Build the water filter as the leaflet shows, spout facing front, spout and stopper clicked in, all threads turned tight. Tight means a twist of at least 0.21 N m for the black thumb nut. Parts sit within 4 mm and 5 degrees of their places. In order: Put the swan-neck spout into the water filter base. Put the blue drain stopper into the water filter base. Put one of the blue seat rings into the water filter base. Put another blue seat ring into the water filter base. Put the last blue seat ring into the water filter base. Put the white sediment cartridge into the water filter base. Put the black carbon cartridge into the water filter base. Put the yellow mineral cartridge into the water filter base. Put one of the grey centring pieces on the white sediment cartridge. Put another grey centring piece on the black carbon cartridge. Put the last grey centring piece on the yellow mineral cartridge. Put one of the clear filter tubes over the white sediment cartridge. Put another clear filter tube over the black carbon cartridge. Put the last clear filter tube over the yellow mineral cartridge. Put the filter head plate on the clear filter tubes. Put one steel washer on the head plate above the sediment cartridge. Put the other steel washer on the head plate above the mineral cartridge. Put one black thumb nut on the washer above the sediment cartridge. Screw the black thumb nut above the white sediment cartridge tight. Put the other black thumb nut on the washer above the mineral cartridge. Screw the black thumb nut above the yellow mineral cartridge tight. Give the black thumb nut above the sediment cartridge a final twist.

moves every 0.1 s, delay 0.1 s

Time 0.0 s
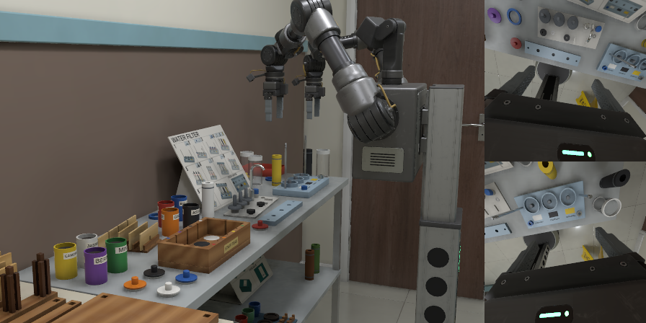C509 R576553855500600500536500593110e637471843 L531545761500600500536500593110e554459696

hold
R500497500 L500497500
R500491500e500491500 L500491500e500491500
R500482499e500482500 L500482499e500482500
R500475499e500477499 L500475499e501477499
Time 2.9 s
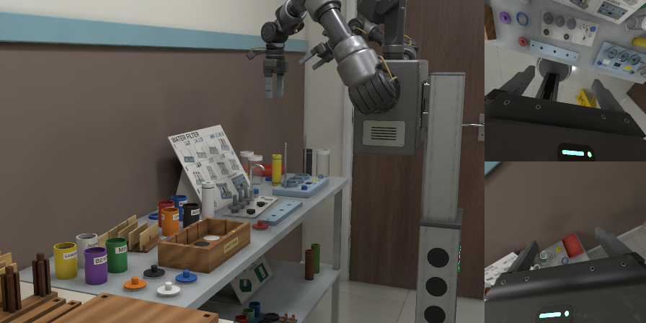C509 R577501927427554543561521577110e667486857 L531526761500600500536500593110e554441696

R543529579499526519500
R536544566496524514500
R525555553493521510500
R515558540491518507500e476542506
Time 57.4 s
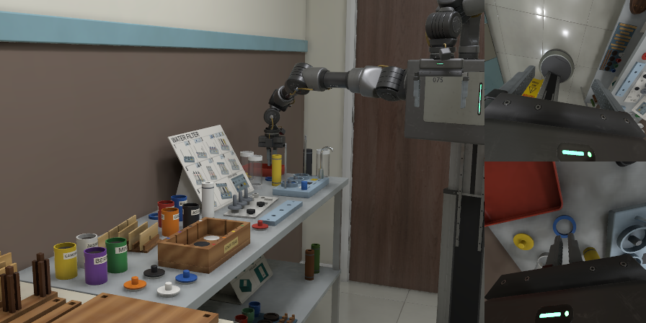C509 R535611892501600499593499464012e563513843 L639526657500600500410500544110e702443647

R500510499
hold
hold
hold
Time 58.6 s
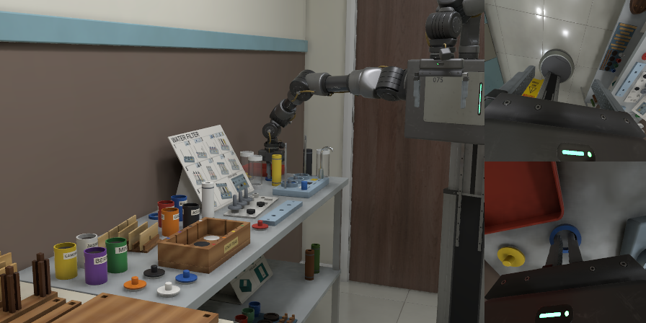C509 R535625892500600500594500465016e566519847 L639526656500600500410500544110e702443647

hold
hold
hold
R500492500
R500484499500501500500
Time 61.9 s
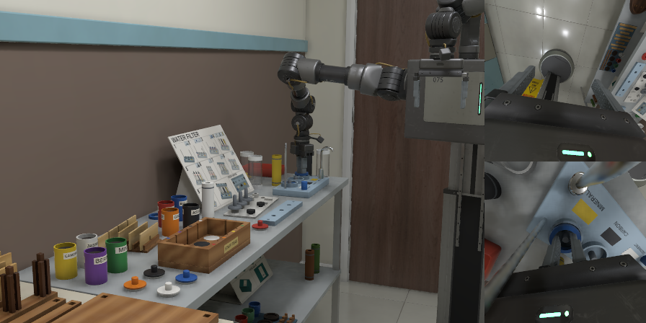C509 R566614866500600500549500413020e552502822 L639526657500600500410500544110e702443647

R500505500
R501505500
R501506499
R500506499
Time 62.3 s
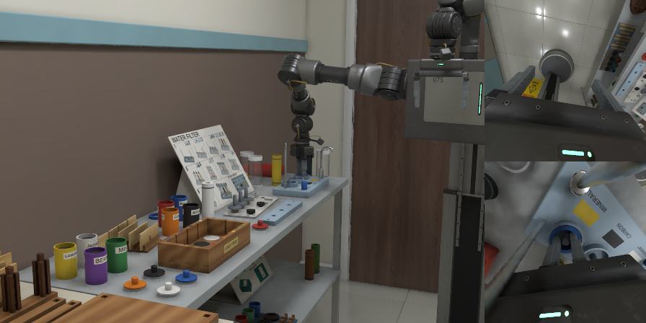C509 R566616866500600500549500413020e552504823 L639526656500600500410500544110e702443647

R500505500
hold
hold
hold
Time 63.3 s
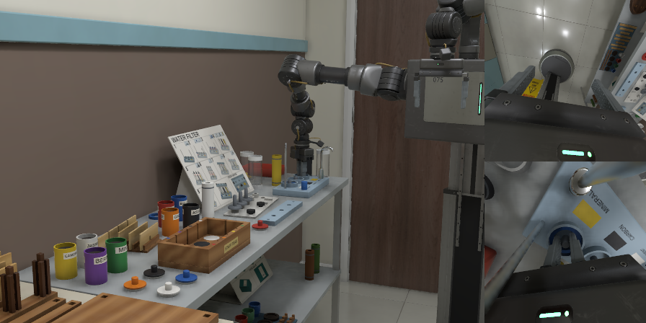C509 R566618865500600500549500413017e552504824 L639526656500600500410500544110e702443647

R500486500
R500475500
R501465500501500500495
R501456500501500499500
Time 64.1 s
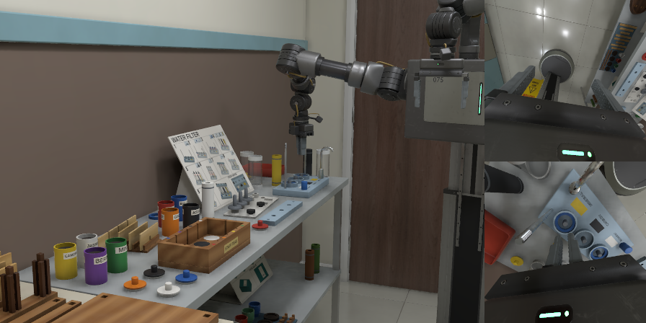C509 R564590864503600503557501418012e549494811 L639526656500600500410500544110e702443647

R469479469502474497500
R465492464502473497500e496492452
R464498464503473497500e497499452
R467499468503476498500e498504456
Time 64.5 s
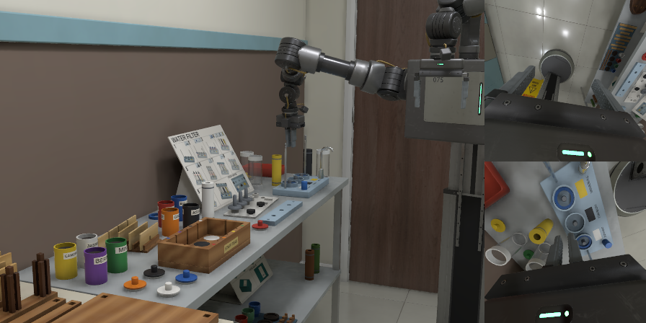C509 R551582851505600508584500445012e547489792 L639527656500600500410500544110e702443647

R473499474503480499500e500504464
R480498481503485499500
R487497487503490499500
R493498494
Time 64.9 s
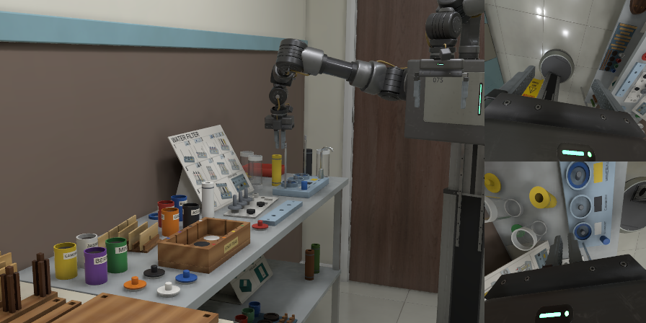C509 R541582841504599514595500469012e547490775 L639527656500600500410500544110e702443647

hold
R500500500500500500500
hold
R501500501 L500500500
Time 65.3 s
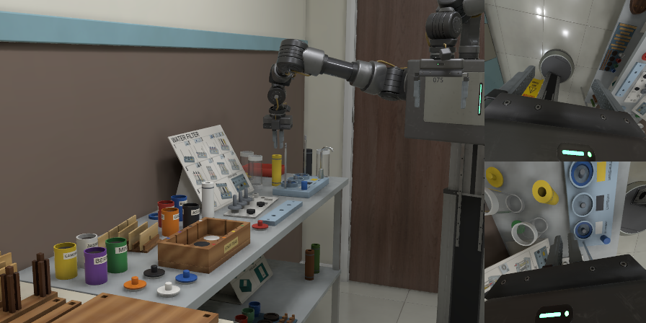C509 R539582840504599515596500472012e547491772 L639526656500600500410500544110e702443647

L500500500 B504500501
B512500502
B521500503
B529500505
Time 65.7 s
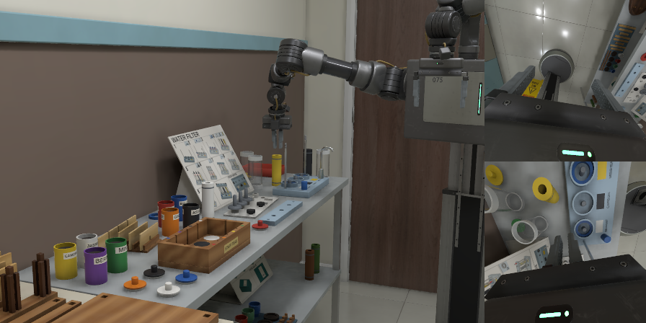C509 R538581838504599515596501472012e546491771 L638526655500600499410500544110e701443645

B537500506
B544500507
B550501507
B556501508
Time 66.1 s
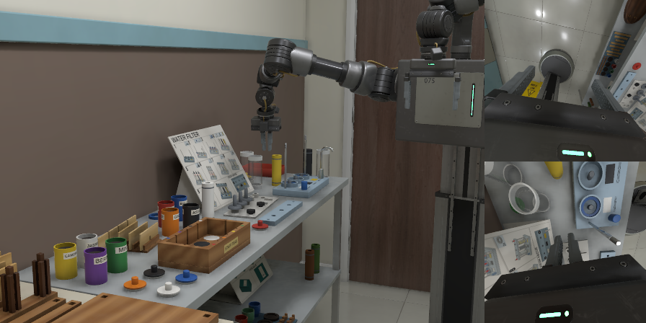C509 R525582822504599515596500473012e535491758 L627526641500600500410500543110e692443634

B561501506
B565500506
B569501507
B570501509
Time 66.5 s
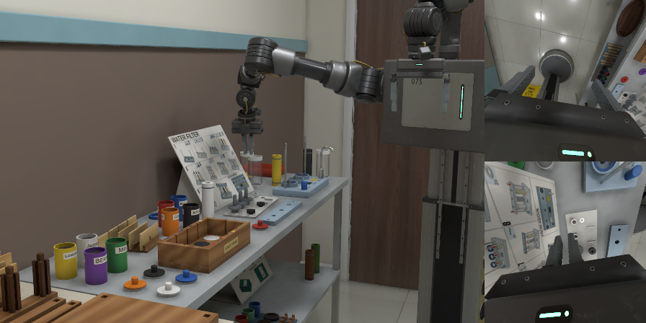C509 R506582798504599515597500475012e518491734 L612526619500600500409500541110e678443614

B571501508
B571500506
B570501507
B567501508
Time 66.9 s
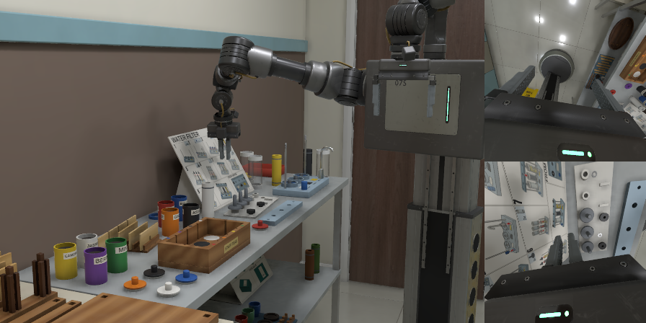C509 R485582770503599516597500477012e499491707 L596526593500600500408500539110e661443591

B563501507
B558500505
B553500505
B547500505
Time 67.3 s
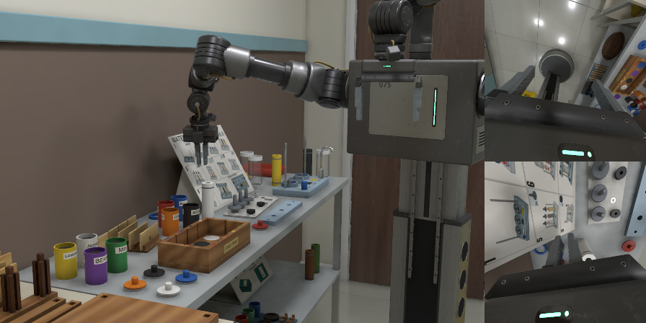C509 R467582745503599516598500480012e482491681 L581527570500600500407500537110e647443569

B540500505
B533500504
B524500503
B516500502
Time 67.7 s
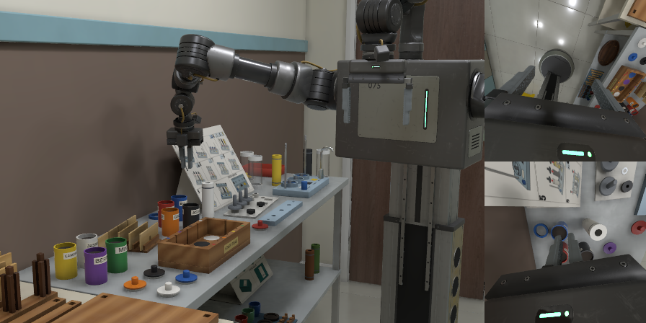C509 R457582730503599516598500481012e472491665 L573527556501600500407501536110e638443555

B508500501
hold
hold
hold
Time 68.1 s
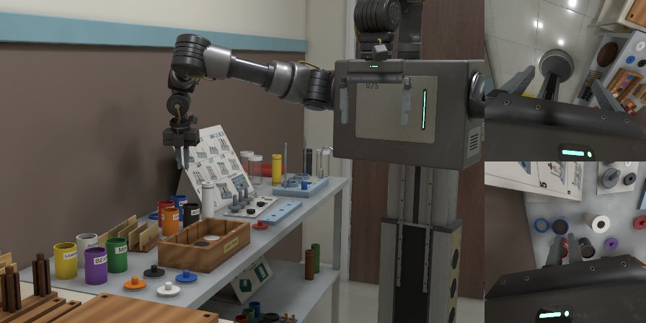C509 R455582727503599516598500481012e469491661 L572526554500600500406500535110e636443551

hold
hold
R495503501500497500500
R489506504500493500500
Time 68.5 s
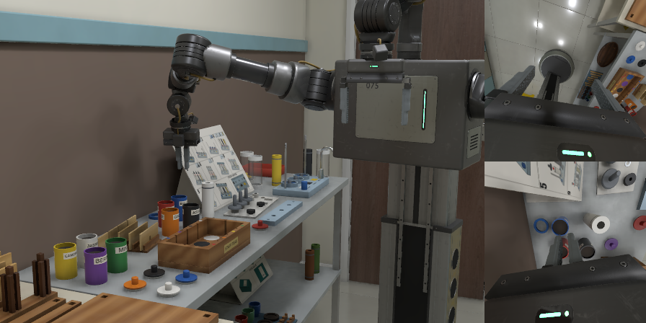C509 R455582727503599516598500482012e469491661 L572527554500600500406500535110e636443551

R480512508500487500500
R472518510500482500500
R466526511500477500500
R464533511500473500500
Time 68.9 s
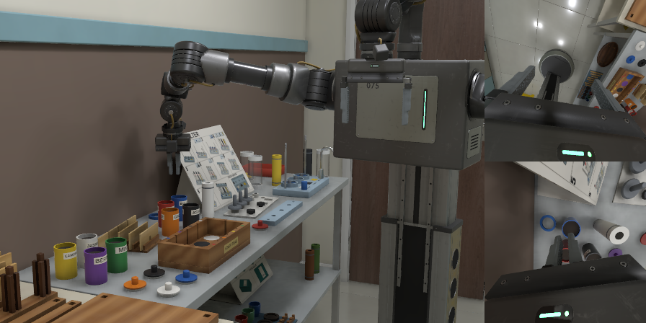C509 R445588731500599516600500503012e467496665 L572526554500600500406500535110e636443551

R467540510500471500500
R474543508500472501500
R484541505500476501500
R491537502500481501500
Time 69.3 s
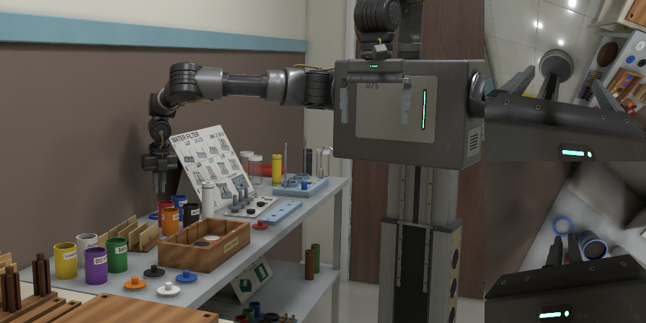C509 R433605734494599514591499542012e464510674 L572526555500600500406500535110e636443551

R496529501500488501500
R498519500500494501500
R500509500
hold
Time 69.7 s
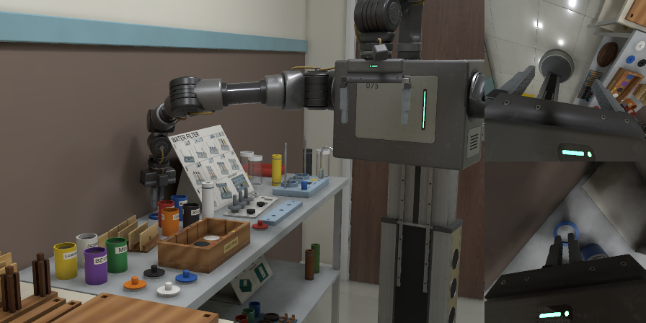C509 R431616735491599513583500556012e464520678 L572526554500600500406500535110e636443551

hold
hold
R500506500e500500503
R500513500
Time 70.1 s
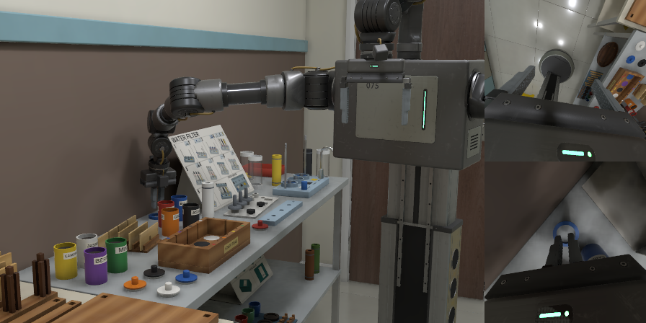C509 R431617735491599513583500556012e464520678 L572526554500600500406500535110e636443551

R500517500
R500517500
R500511500
R500505500500500500511
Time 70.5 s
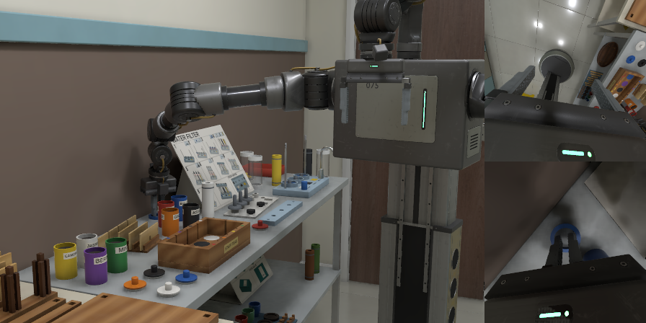C509 R431624735491599513583500556012e464524679 L572526555500600500406500535110e636443551

hold
hold
hold
hold
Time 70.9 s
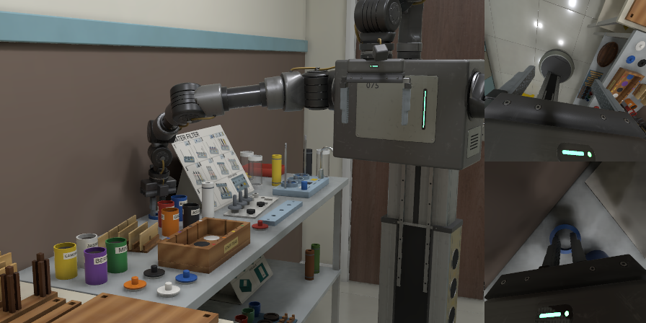C509 R431624735491599513583500556020e464525680 L572526554500600500406500535110e636443551

hold
R501493500
R501485500
R500474499
R500464499
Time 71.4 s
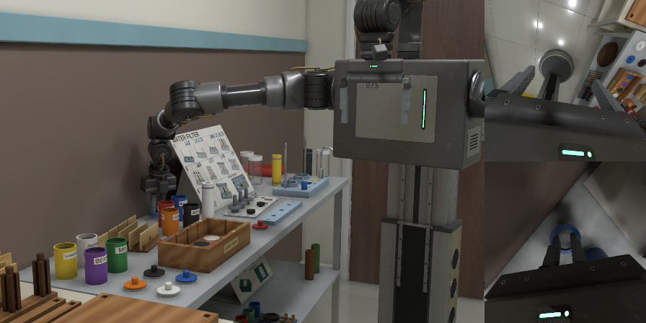C509 R431620735491599513583500556020e464523679 L572526554500600500406501535110e636443551

R500455500
R500450500
R501447500e502465495
R501446501e503464497
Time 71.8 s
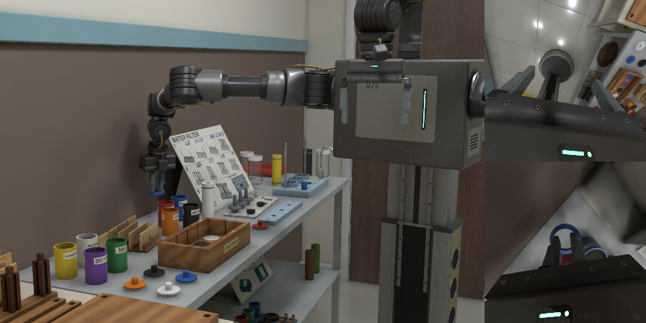C509 R431601735491599513583500556020e464512675 L572526554500600500406501535110e636443551

R503445501e505464496
R506446502e506466498
R512448505e509460501
R518450508e511458502
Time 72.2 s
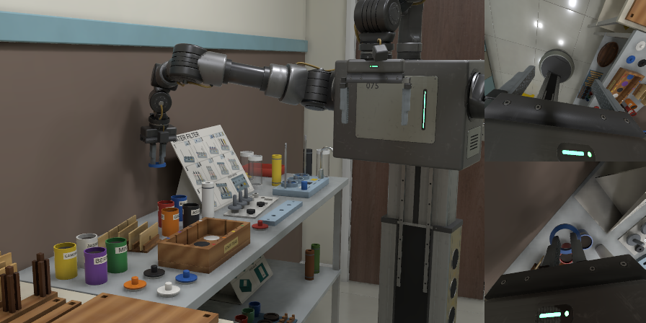C509 R433577735491599513583500556020e466497674 L572527554500600500406501535110e636443551

R527456512e513458503
R535464515e512466503
R542474517e509477505
R547484519e509479509
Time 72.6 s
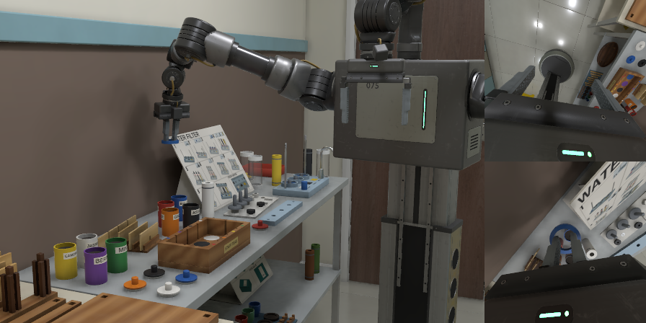C509 R445560741491599513583500556020e471480675 L572526554500600500406500535110e636443551

R549495520e506485514
R549503521e502495517
R544508519
R537511515
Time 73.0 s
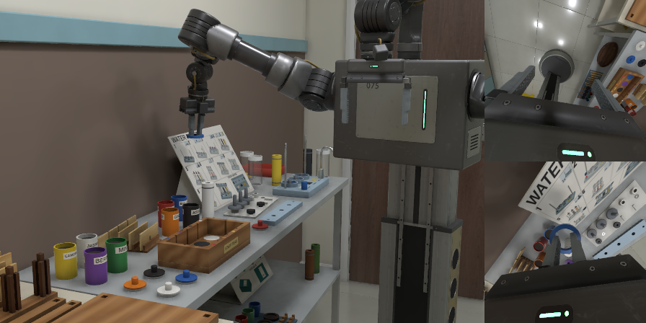C509 R466558749491599513583501556020e473473680 L572527554500600500406500535110e636443551

R527511511
R517508507
R509504503
hold
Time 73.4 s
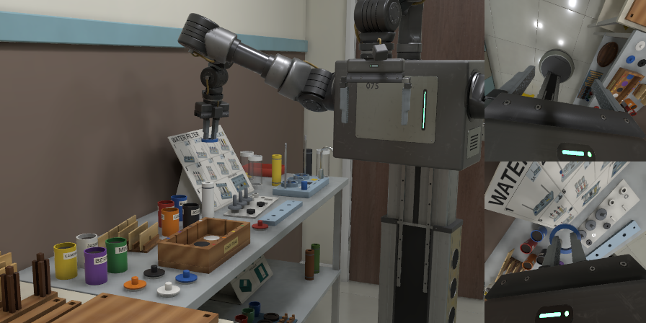C509 R476562753491599513583500556020e472476686 L572526555500600500406500535110e636443551

hold
hold
B498500500
B491500500
R501500501 B480500501
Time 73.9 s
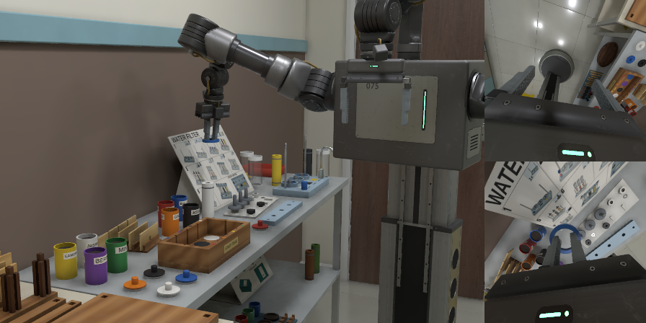C509 R476562754491599513583500556020e472476687 L572527554500600500406500535110e636443552

B469500501
B460500501
B451500501
B444500501
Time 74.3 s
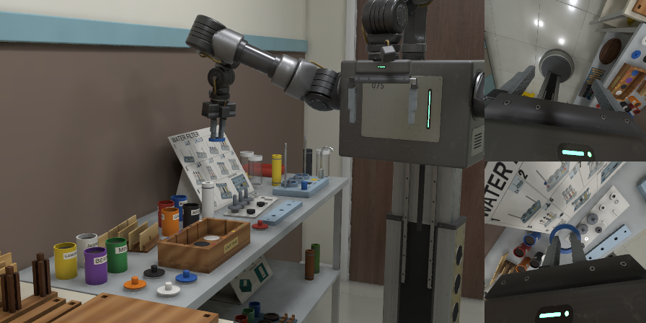C509 R483562763491599513583500556020e479476697 L579527564501600500406501535110e643443562

B438500501
B434500502
B433500502
B432500502
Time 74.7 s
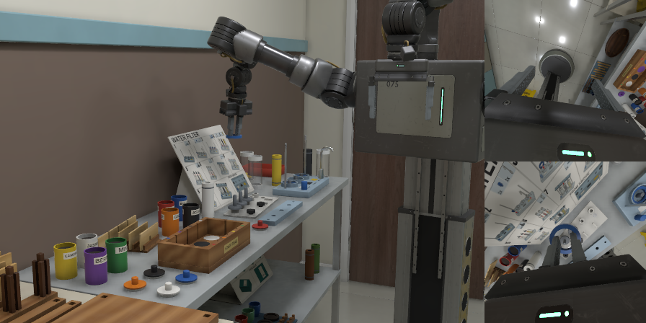C509 R497562784491599513583500556020e494476717 L595527585500600500406501535110e659443583

B433500501
B437500501
B442500501
B448500502
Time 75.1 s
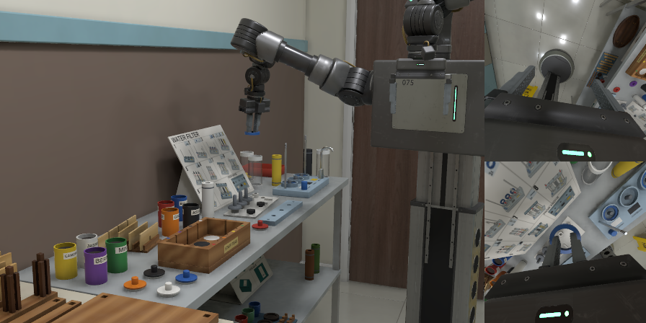C509 R514562807491599513582500557020e511476740 L612526609500600499406500534110e676443606

B456500501
B465500501
B474500501
B486500501
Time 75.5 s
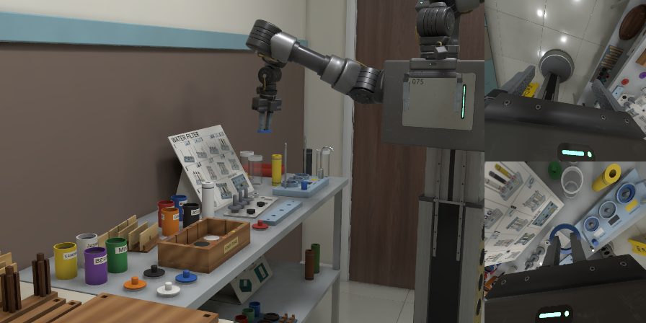C509 R525562823491599513582500557020e522476756 L624526625500600499406500534110e687443622

hold
hold
hold
hold
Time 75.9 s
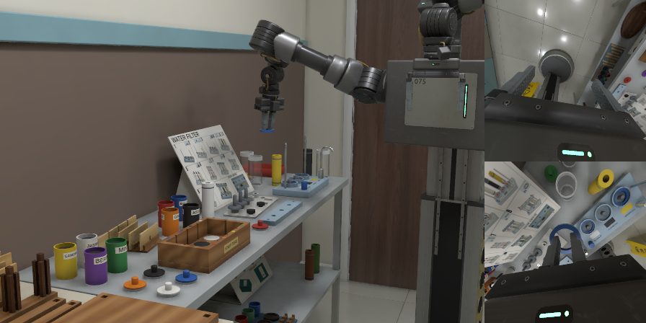C509 R527562825491599513582500557020e524476758 L626526627500600500406500534110e690443625

hold
hold
hold
hold
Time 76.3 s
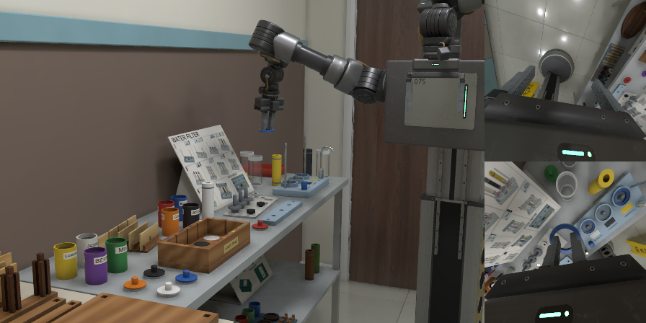C509 R527562825491599513582500557020e524476758 L626526628500600500406500534110e690443625

R504503502500501500500
R510506507500503500500
R517511513500506500500
R523516517500508500500
